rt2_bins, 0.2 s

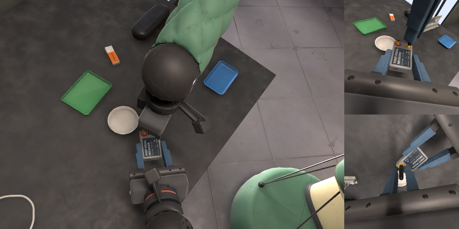R 682 -274 130, 0 0 -100, 60 80 1, 17. L 698 -239 90, -7 -91 -41, -100 7 0, 44. Camera 785 -44 700, -22 -40 -89, -96 22 14

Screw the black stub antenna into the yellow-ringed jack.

0 128 128 128 128 128 208 215 128 128 128 128 128 128 175
